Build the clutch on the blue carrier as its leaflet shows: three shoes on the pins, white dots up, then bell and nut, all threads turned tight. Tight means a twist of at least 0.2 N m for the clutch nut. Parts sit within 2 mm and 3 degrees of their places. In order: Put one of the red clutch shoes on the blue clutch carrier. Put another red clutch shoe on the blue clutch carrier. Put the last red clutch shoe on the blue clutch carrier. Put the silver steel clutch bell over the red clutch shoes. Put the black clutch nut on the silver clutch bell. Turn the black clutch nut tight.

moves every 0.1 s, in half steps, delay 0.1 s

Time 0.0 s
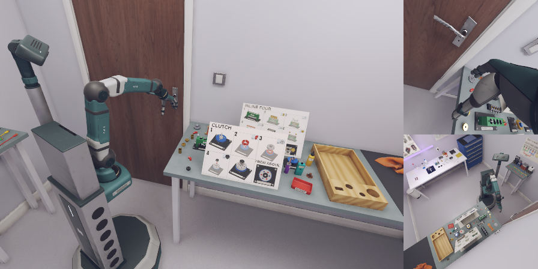C533 R454662566501600500557500582096t515488623i521606624m504606625e390593469

hold
R500498500
R500492500e500492500
R500482500e500482500
R500474500e500472500
R500468500e500466500
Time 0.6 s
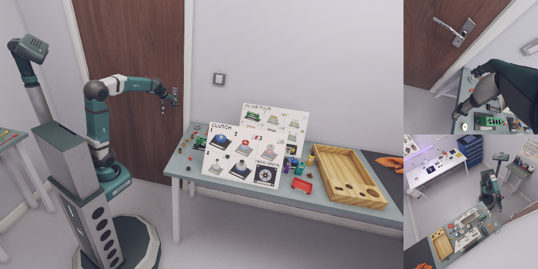C533 R453660566501600500557500582096t515488623i521606624m504606625e390592469

R500460500e500462500
R500454500e500460500
R500450500e498458499
R500452500e498458499
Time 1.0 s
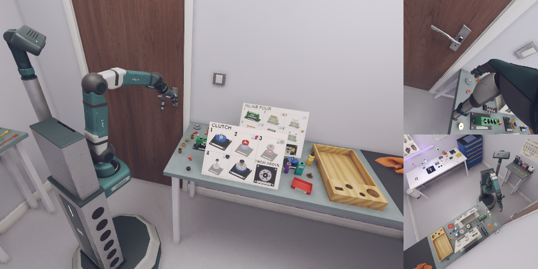C533 R453651566501600500557500582096t515488623i521606624m504606625e390583469

R500458500e500460500
R500460500e500460500
R500460500e500460500
R501460498e500460500
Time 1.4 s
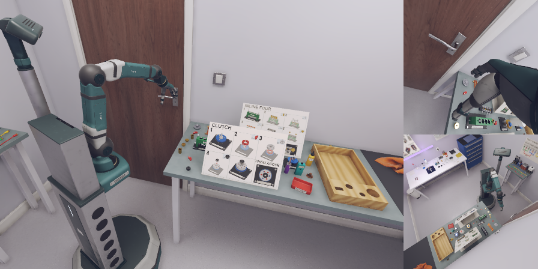C533 R453641566501600500557500582096t515488623i521606624m504606625e390574469

R501460498e500460500
R500460500e500460500
R500462500e500460500
R500460500e500460500
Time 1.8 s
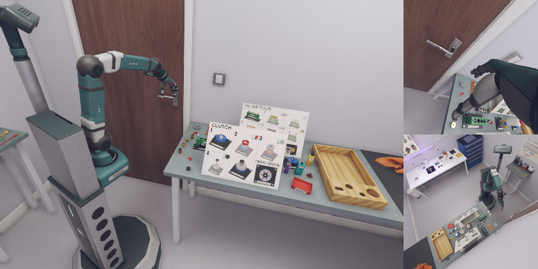C533 R454631566501600500557500582096t515488623i521606624m504606625e389563469

R500460500e500460500
R500460500e500460500
R500462500e500460500
R500460500e500460500
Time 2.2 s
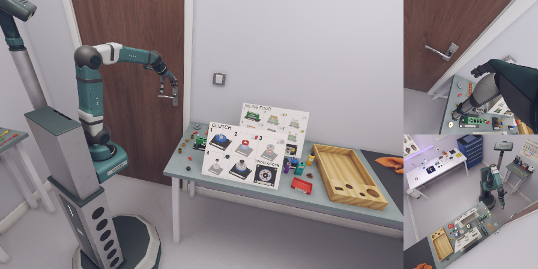C533 R453622566501600500557500582096t515488623i521606624m504606625e389555469

R500460500e500460500
R500458500e500460500
R500460500e500460500
R500462500e500460500
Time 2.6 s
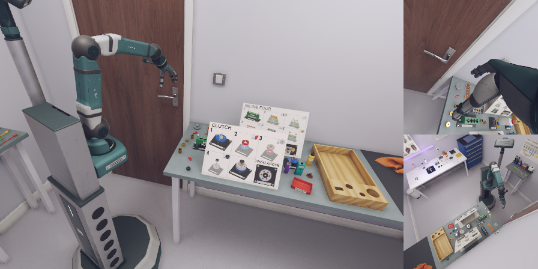C533 R453613566501600500557500582096t515488623i521606624m504606625e389546469

R500460500e500460500
R500460500e500460500
R500462500e500460500
R500462500e500460500
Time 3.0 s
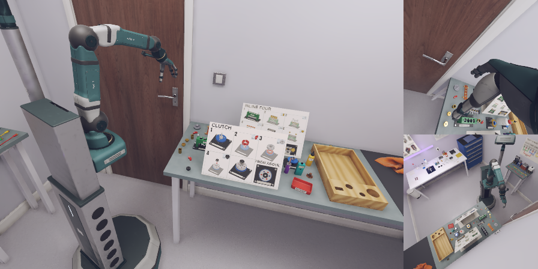C533 R453605566501600500557500582096t515488623i521606624m504606625e390537469

R500460500e500460500
R500458500e500460500
R500458500e500460500
R500462500e500460500
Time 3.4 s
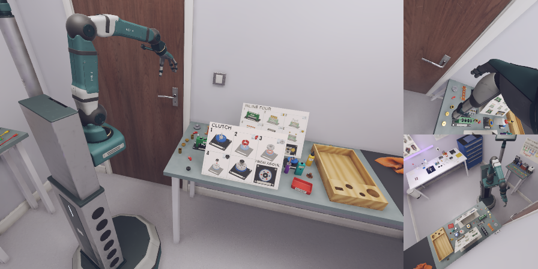C533 R453597566501600500557500582096t515488623i521606624m504606625e390530469

R500468500e502460501
R500476500e501462503
R502482501e502474501
hold
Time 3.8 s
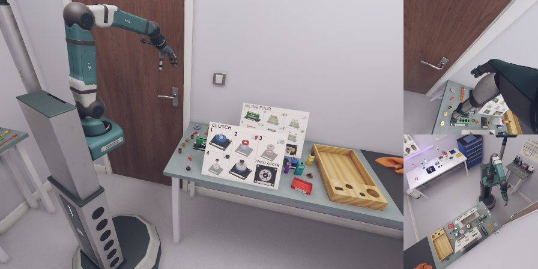C533 R453590566501600500557500582096t515488623i521606624m504606625e390522469

hold
hold
Rm500497500
Ri498500500m500480498
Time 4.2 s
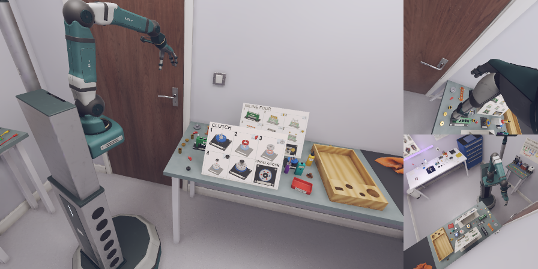C533 R454589566501600500557500582096t515488623i521606624m504606625e390520469

Ri496500500m500453483
Ri495500500m502445459
Rm502463455
Ri498500500m502486469
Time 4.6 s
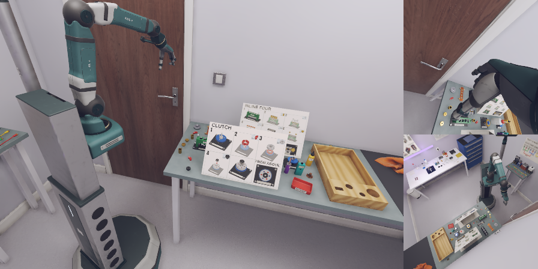C533 R454589566501600500557500582072t515488623i516605624m506546587e390520469

hold
Rm500499496
hold
B500500502
B499500508
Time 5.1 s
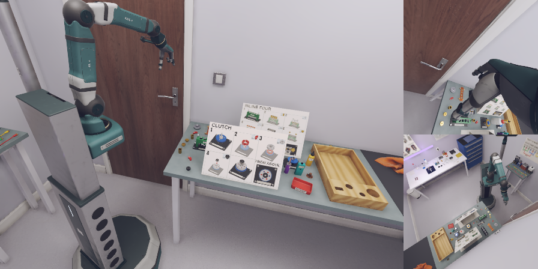C533 R454589566501600500557500582071t515488623i516605624m506543575e390520469

B499500517
B499500525
R498498499 B498500532
B497500538
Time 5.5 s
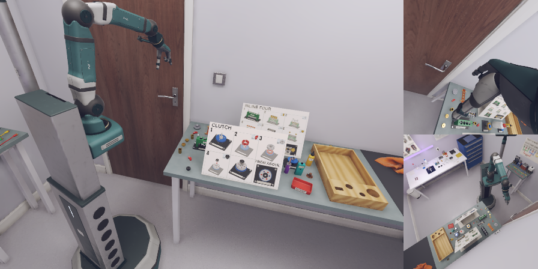C533 R446589570501600500552500585071t515488623i516606624m506543575e388520469

R498500499 B497500545
B497500552
R499500502 B496500558
B496500563
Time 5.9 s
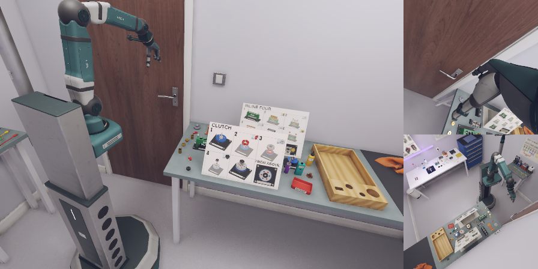C533 R430589576501600500541500591071t515488623i515606624m506543575e385520470

B496500567
B495500571
B495500576
B495500578
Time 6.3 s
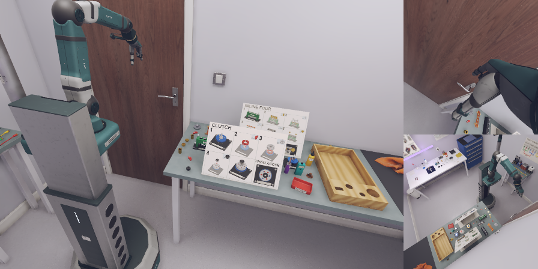C533 R402589583501600500522500598071t515488623i515606624m506543575e380520470

B495500581
B495500582
B495500583
R497500499 B494500583
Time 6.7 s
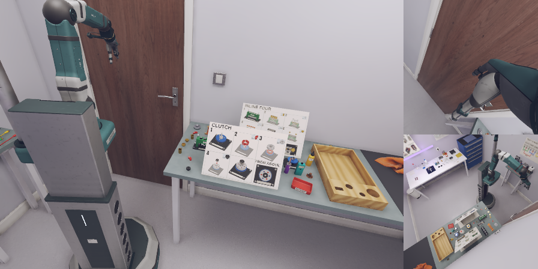C533 R363589583501600500494500600071t515488623i515606624m506543575e372520467

B494500583
B495500582
B495500579
R500500502 B495500576
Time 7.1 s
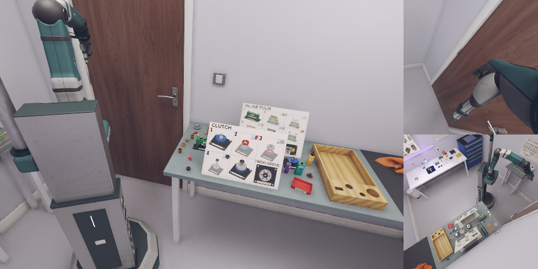C533 R329589574501600500470500595071t515488623i515606624m506543575e366520464

B495500573
B495500569
B495500564
B496500558
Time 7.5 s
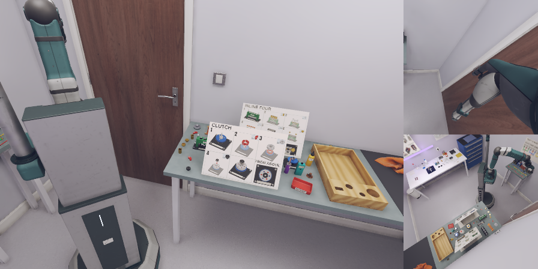C533 R305589561501600500452500588071t515488623i515606624m506543575e363520461

B497500553
R500500502 B497500546
B497500539
R502500500 B498500532
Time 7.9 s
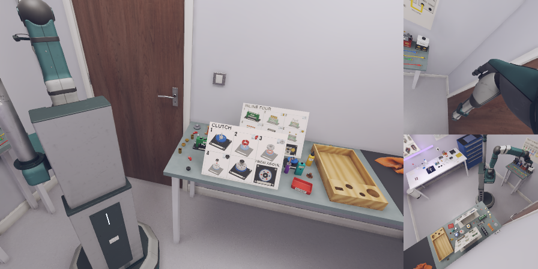C533 R286589547501600500438500579071t515488623i515606624m506543575e360520457

B498500525
B498500517
R502500500 B499500510
B498500505
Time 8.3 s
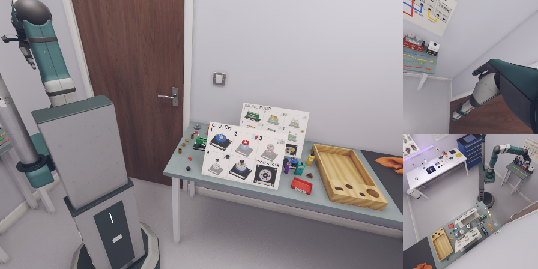C533 R278589538501600501432500573071t515488623i516606624m506543575e359520455

R500500502 B492500506
B482500513
B470499523
R504496493 B460499532
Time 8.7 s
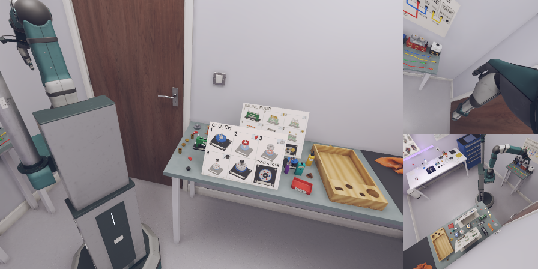C533 R279589532501600500430500571071t515488623i515606624m506543575e364520449

B451498537
B444498542
B439497545
B436497548
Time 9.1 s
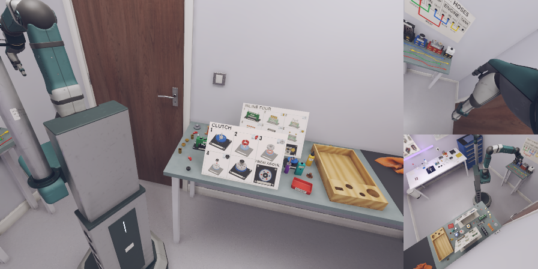C533 R284589508501600500423500564071t515488623i515606624m506543575e375520436

R501500498 B434497548
B434497547
B436497546
B441497543
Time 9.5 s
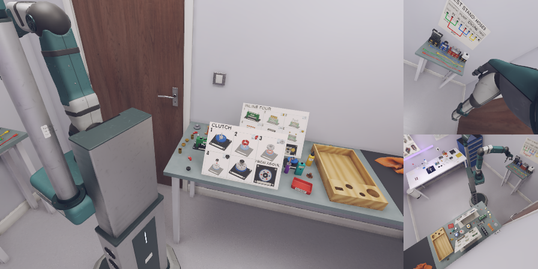C533 R297589470500600501414500550071t515488623i515606624m506543575e402520412

B447498538
B455498531
R498500503 B464499526
B474499518
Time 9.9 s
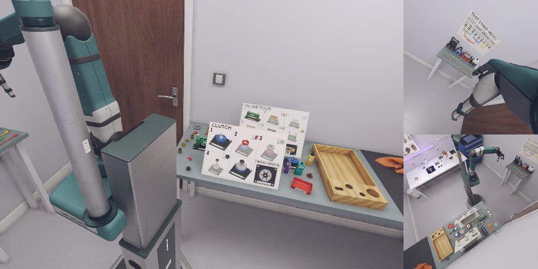C533 R310589446500600501408500540071t515488623i515606624m506543575e419520401

R496502505 B485499510
hold
hold
hold
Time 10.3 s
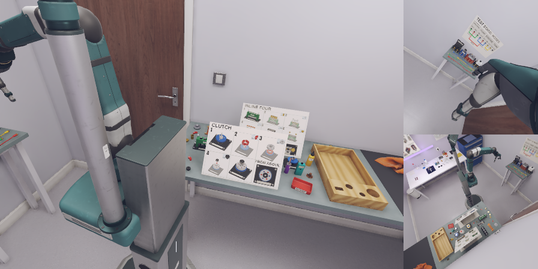C533 R314589441500600501407500538071t515488623i515606624m506543575e422520399

hold
hold
R500500500
hold
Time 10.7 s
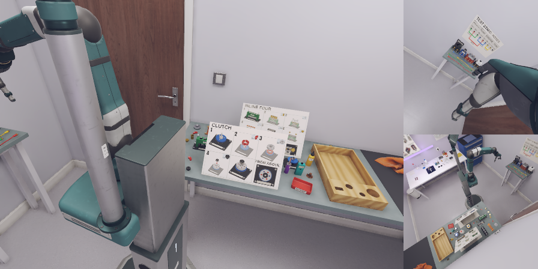C533 R314589441500600501407500538071t515488623i515606624m506543575e422520399

hold
hold
R525514510503494493500t500509502i500491502 B500500500
R552532521508488483500t500512501i500489501
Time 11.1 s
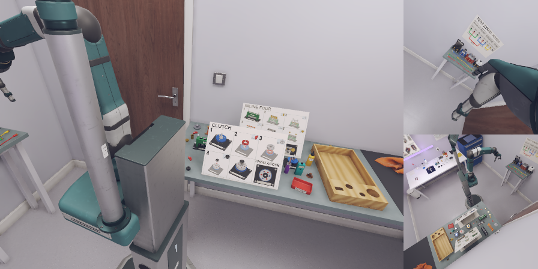C533 R314589441500600501407500538071t515488623i515606624m506543575e422520399

R568540527511484480500t500513501i500487500
R579544530510482478500t500510497i500489493
R580546531510482475500t500510492i500487485
R580546534507482475500t500512483i500488484
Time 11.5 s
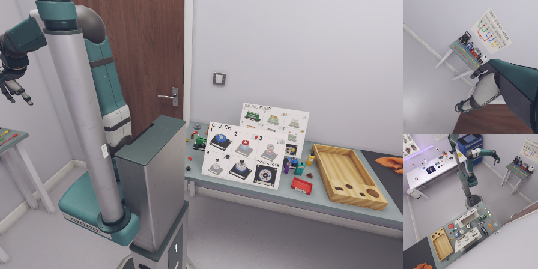C533 R330598447516598510404513526045t515505623i516586621m506543575e427520398

R582546535507482475500t501509485i501490490
R583546534504482475500t500510490i501491496
R583546534503482477500t500505498i501499498
R582548535502484478500t500511497i501491497m500500498
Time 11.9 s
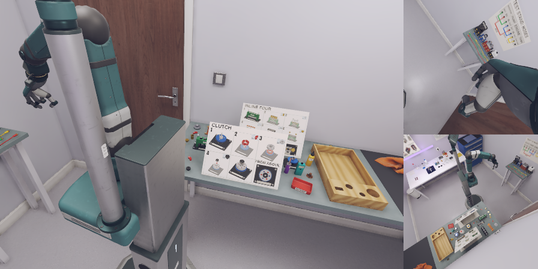C533 R346607453529594517405527515026t516517607i516573608m506543575e428520397

R582548535499484479500t500503499i500497500m500501500
R585548535498484478500t501502499
R585546535496486479500m500500501
R585548535495486481500t500502500i500497500
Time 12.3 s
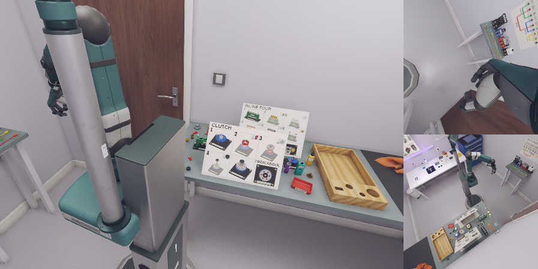C533 R364618460542588521409542504018t516523606i517569607m506544574e428520398

R585548535494488482500t501509497i502490496m500500497
R585548535493488484500t500500501i500501500m501500500
R586548536491488485500t500498501m500500501
R586548536490490487500
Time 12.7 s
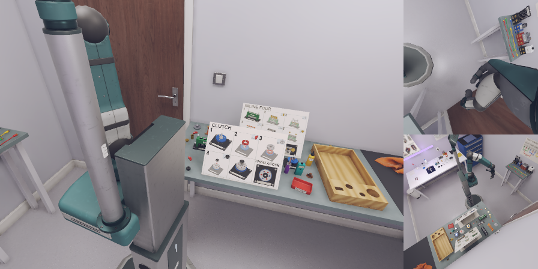C533 R384629467552583522417554491012t517527606i518566606m506543573e425521404

R586548533489492488500
R585548532488492490500
R583548534486490492500
R585548535485492493500
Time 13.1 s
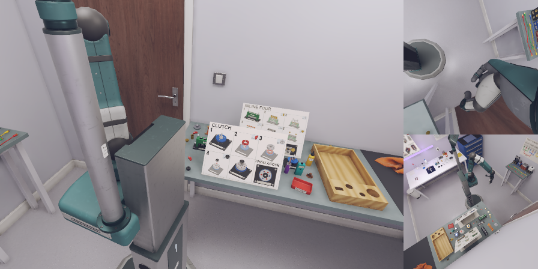C533 R403640474557580518422560480017t517525606i517569607m506543574e423523415

R585550532484492495500
R582550533484492497500
R579548533484492500500
R577548532484492500500
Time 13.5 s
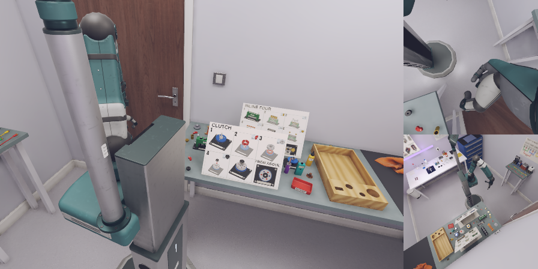C533 R420649480559580513426559469017t517525606i517569607m506543574e424526427

R577548532485492503500
R579550533483490505500
R579550533484490507500
R578550534485490509500
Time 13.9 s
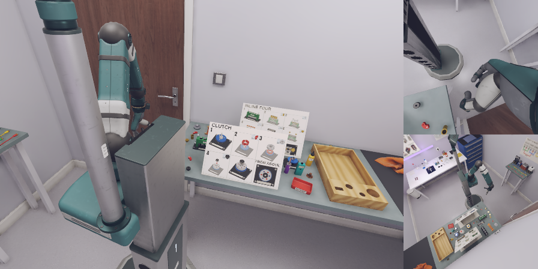C533 R438660487556583506427553457017t517525606i517569607m506543574e430534443

R576548533486490511500
R576548533486488511500
R578550534486488514500
R576550536487488516500
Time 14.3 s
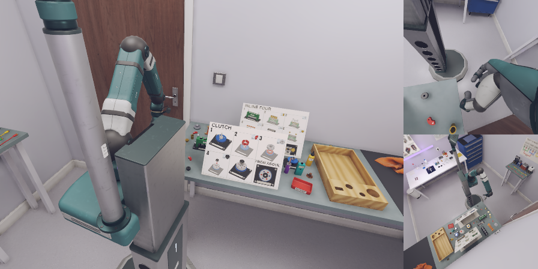C533 R458672494547588499427539444017t517525606i517569607m506543574e444550459

R578550534489486517500
R578550534489486520500
R576550536489486520500
R575548535492486519500
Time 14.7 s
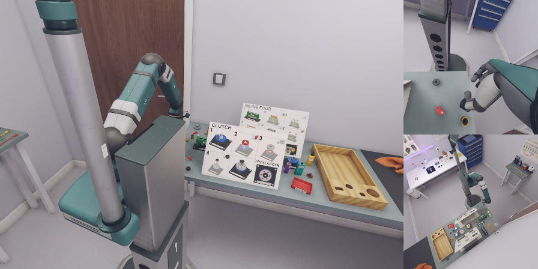C533 R474682500536593495429525434017t517525606i517569607m506543574e454563466

R563540530495486519500
R548532523496490515500
R524518514499494507500
R505506507
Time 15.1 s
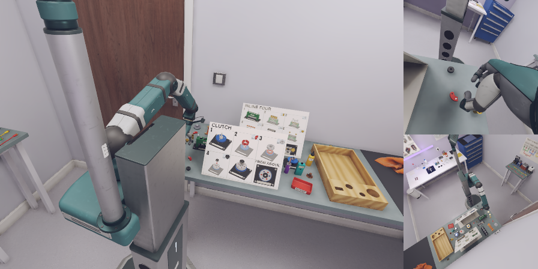C533 R488691506523597493433510427017t517525606i517569607m506543574e465582470

hold
hold
R499500502500500500500
hold
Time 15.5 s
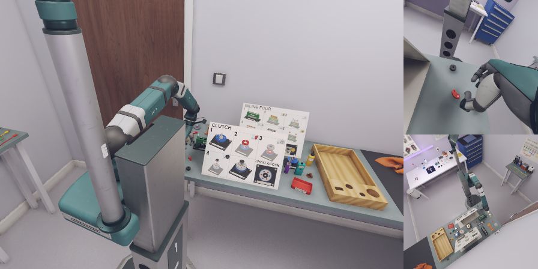C533 R489692507522597493433510426017t517525606i517569607m506543574e465583471

R500500500498508496500t500498500i500502500
R500502500496520486500
R499502502494528482500
R502502501494532479500
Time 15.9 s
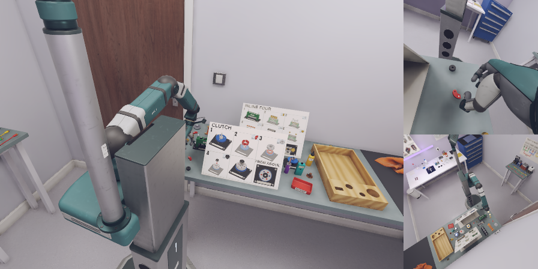C533 R489692507526596490429512431019t517523606i517571607m506543574e465584471

R502502501495532481500
R502502501495532481500
R502502501494532482500
R502504501494532482500
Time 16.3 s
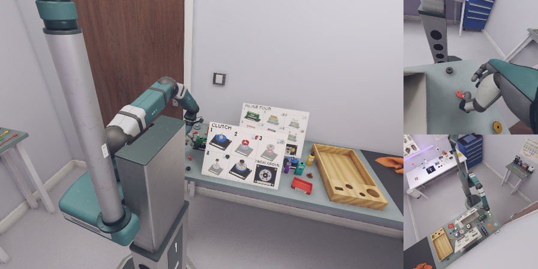C533 R490692507537590476415522451020t517523606i517571607m506543574e465586472

R502504501494532482500
R502502501494532482500
R501500498494532482500
R501502498494532482500
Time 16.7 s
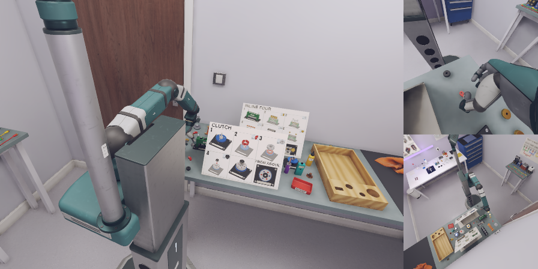C533 R490693507542583464410531469020t517523606i517571607m506543574e465589472

R503502500494532482500
R502502501494532482500
R502502501494532482500
R501502498494532482500
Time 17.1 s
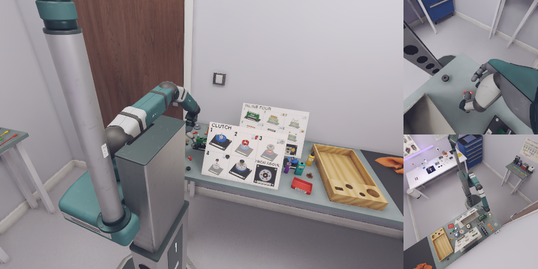C533 R490693506542576450410543490020t517523606i517571607m506543574e465591472

R503502500495532483500
R502500501495532483500
R502500501493532484500
R503502500493532484500
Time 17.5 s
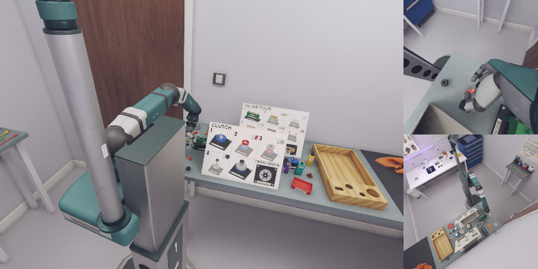C533 R490693506536567435418556511020t517523606i517571607m506543574e466594472

R501502498493532484500
R501502498493532484500
R502502501494532482500
R502500501495532483500
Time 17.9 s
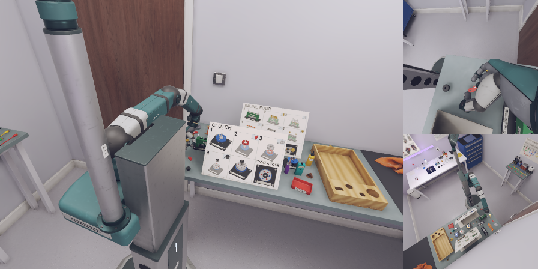C533 R490693505526559423430566527020t517523606i517571607m506543574e467596472

R503500500493532484500
R501500498493534484500
R501502498493532484500
R501502498493532484500
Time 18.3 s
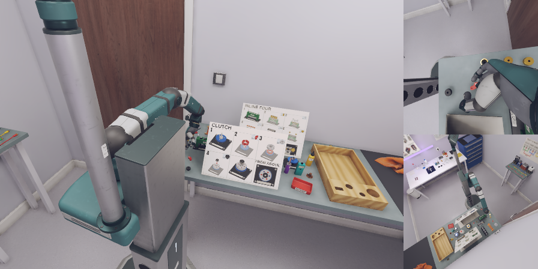C533 R490693505512552416448576539020t517523606i517571607m506543574e469597472

R501502498493534484500
R501500498493532484500
R501500498493532484500
R500500500493532484500
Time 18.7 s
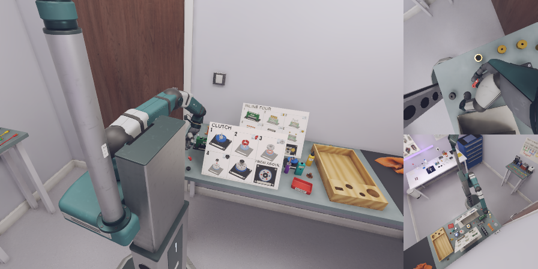C533 R490693505498547412465582545020t517523606i517571607m506543574e470598471

R502500501493532484500
R503502500491534485500
R501502498491534485500
R501500498491532485500
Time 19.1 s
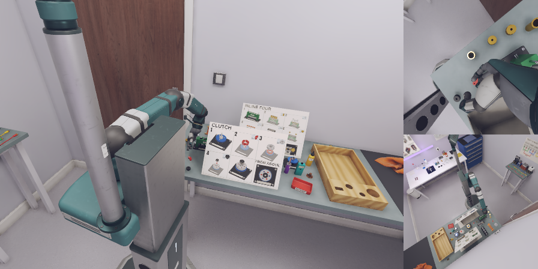C533 R489693505479542412490589545020t517523606i517571607m506543574e471599470

R501500498491532485500
R501500498493532484500
R500500500493532484500
R498502499491532485500
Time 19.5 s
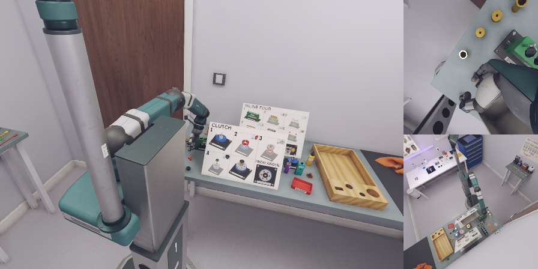C533 R489693504464540416508591540020t517523606i517571607m506543574e472598470

R500502497491534485500
R501502498491534485500
R500502500491532485500
R498502499491532485500
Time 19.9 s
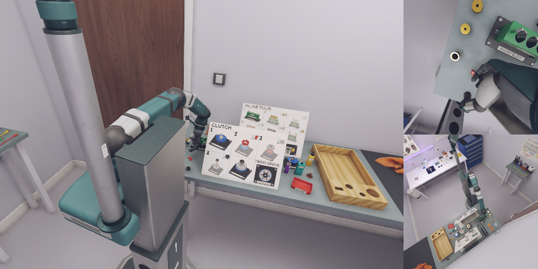C533 R488693505448540424528591529020t517523606i517571607m506543574e473596469

R498500499490532484500
R501500498489532486500
R501502498489532486500
R500502500490532484500
